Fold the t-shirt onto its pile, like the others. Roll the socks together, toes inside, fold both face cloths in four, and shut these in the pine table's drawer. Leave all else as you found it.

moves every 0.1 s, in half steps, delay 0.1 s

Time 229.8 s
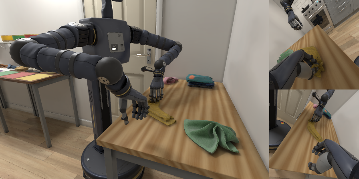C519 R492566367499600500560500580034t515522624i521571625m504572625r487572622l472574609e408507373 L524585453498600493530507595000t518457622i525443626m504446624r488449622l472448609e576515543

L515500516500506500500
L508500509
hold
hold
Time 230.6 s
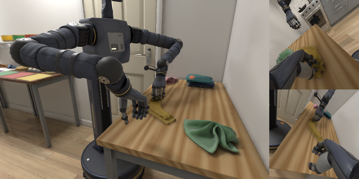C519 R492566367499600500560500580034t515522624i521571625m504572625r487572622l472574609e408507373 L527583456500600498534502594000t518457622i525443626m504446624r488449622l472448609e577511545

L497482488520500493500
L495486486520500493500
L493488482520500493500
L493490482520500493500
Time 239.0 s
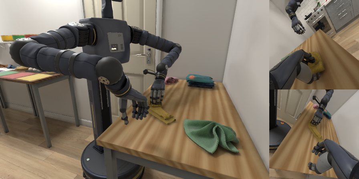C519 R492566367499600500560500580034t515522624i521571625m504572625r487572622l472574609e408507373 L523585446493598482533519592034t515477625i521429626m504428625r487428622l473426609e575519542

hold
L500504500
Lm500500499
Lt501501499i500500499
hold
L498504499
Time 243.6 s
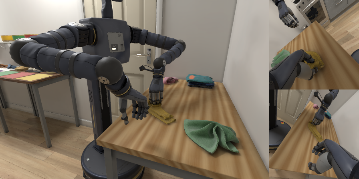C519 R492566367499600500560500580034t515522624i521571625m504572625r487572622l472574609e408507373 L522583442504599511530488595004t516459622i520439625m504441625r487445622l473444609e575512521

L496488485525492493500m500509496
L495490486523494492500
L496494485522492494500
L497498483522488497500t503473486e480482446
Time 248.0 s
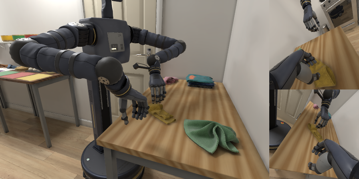C519 R492566367499600500560500580034t515522624i521571625m504572625r487572622l472574609e408507373 L520573426501599488497512599033t515477624i521429625m504429625r487429622l472427609e573513515

L500500527488500499500t500502500i500498500m500498500r500498500l500498500
L499498529488500499500
L498500526490500500500
L499500514493500500500
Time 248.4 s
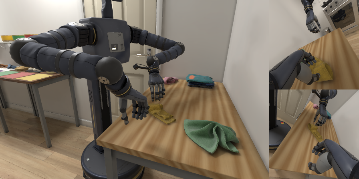C519 R492566367499600500560500580034t515522624i521571625m504572625r487572622l472574609e408507373 L520573432501598479497521598037t514479624i521427625m504427625r487427622l472425609e574517524

L499500504497500500500
hold
L500500500
Lt501501500
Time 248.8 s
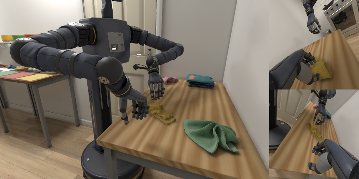C519 R492566367499600500560500580034t515522624i521571625m504572625r487572622l472574609e408507373 L520573434501597476497524597038t514479624i521427625m504427625r487426622l472424609e574519527

Lt515494500i500489501m500495501r500499500
Lt541474492i502468497m499474503r500488501l499496500
Lt552453477i504445483m500449497r498462497l495483497
Lt538438461i505447476m500435483r496445487l491469490
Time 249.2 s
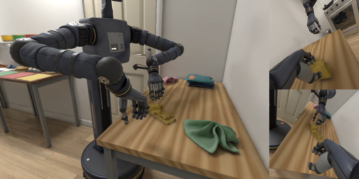C519 R492566367499600500560500580034t515522624i521571625m504572625r487572622l472574609e408507373 L520573434501597476497524597041t531473624i522415626m504419627r487424622l472424609e574519527

Lt503437454i503465478m501448476r496444476l490462480
Lt488458468i502483486m501475484
Lt485479485i501492492m500490491l496484486
Lm500494494r499495494l498493493
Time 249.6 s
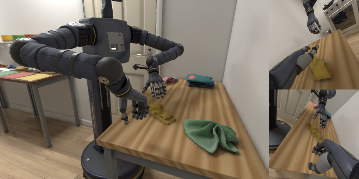C519 R492566367499600500560500580034t515522624i521571625m504572625r487572622l472574609e408507373 L520573434501597476497524597030t564402577i526362602m504353608r483360603l462385593e574519527

L500504497497502500500t496499500i500497497l499496496
L497518488489508502500l500498498
L493536475479516502500t499500500l500499499
L491544468474520501500
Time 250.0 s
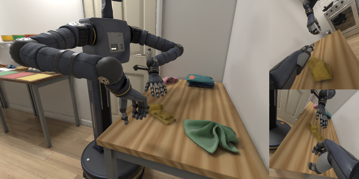C519 R492566367499600500560500580034t515522624i521571625m504572625r487572622l472574609e408507373 L520574432500596472499528596030t555396574i527356597m504347603r482356597l460378586e574521528

L491544468473522503500
L491542468473522503500
L491542471476520502500
L495538484486512502500
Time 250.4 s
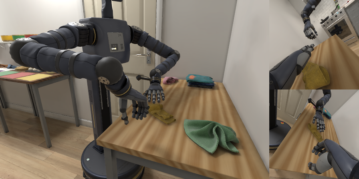C519 R492566367499600500560500580034t515522624i521571625m504572625r487572622l472574609e408507373 L517584424493589455514546588030t556396574i527356597m504347602r482355597l460377585e568532532

L499532494
L500526497
L498524499
L500524500
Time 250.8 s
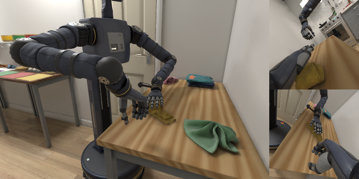C519 R492566367499600500560500580034t515522624i521571625m504572625r487572622l472574609e408507373 L517591422489586450518551584030t556396574i527356597m504347602r482355597l460377585e564540534

L500524500e489516502
L500526500e489516502
L498526499e486518502
L498526499e483518503
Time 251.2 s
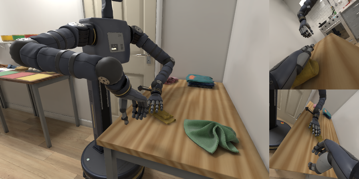C519 R492566367499600500560500580034t515522624i521571625m504572625r487572622l472574609e408507373 L517597422489586450518551584030t556396574i527356597m504347602r482355597l460377585e561543534

L500522500e485518504
L501514508e492510511
L505506516e499502519
L507500520e502498521
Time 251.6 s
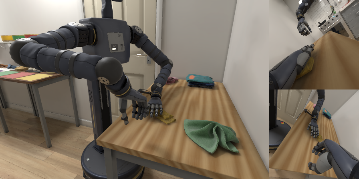C519 R492566367499600500560500580034t515522624i521571625m504572625r487572622l472574609e408507373 L516601422489586450518551584030t556396574i527356597m504347602r482355597l460377585e558547535

L505500521e502500521
L505500521e499500522
L506502519e499498522
L506500519e500498520
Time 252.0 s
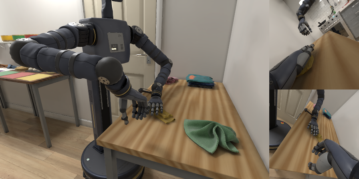C519 R492566367499600500560500580034t515522624i521571625m504572625r487572622l472574609e408507373 L518601427489586450518551584030t556396574i527356597m504347602r482355597l460377585e558546540

L505500521e499500522
L505500521e499498522
L506502519e500498520
L506502519e499498522
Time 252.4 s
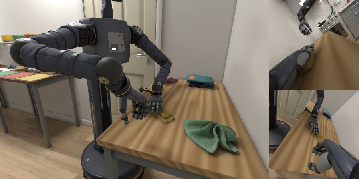C519 R492566367499600500560500580034t515522624i521571625m504572625r487572622l472574609e408507373 L519601431489586450518551584030t556396574i527356597m504347602r482355597l460377585e558546545

L503500520e497498520
L506500519e499498522
L506502519e499498519
Le499498512
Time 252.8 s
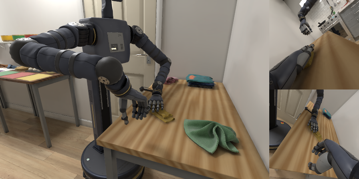C519 R492566367499600500560500580034t515522624i521571625m504572625r487572622l472574609e408507373 L520602435490586450518551584030t556396574i527356597m504347602r482355597l460377585e558546549

L500500503
L500500500
hold
hold
L501500508
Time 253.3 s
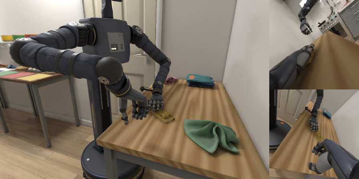C519 R492566367499600500560500580034t515522624i521571625m504572625r487572622l472574609e408507373 L520602437489586450518551584030t556396574i527356597m504347602r482355597l460377585e558545551

L505500516
L506500519
L505500521
L506500519
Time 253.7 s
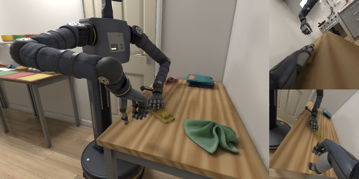C519 R492566367499600500560500580034t515522624i521571625m504572625r487572622l472574609e408507373 L521602439489586450518551584030t556396574i527356597m504347602r482355597l460377585e558545554

L504500518
L504500518
L506500519
L506500519498500499500
